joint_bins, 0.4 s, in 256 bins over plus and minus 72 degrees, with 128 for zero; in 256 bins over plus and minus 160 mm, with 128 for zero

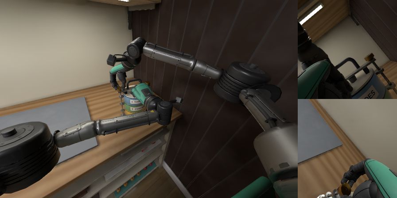R joints 104 37 -85 87 83 -63 18, 610 -76 195, 0 0 -100, 83 55 0, 17, tips 10 31 124, 25 62 125, 7 64 124, -10 42 56, -22 42 51. L joints 85 -9 -92 81 -5 -99 93, 566 -162 164, 70 11 -71, -70 -12 -71, 0, tips 22 -44 80, 17 -51 125, 6 -44 74, -10 -40 66, -23 -39 59. Torso joints 225. Base. Camera 148 -34 461, 74 -32 -59, -36 -93 5

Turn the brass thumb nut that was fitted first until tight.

129 128 129 128 128 127 128 58 120 107 135 130 137 131 129 138 131 128 127 128 128 128 128 128 128 128 128 128 128 128 0 128 128 128 128 128 128 128 128 128 128 128 128 128 128 128 128 128 128 128
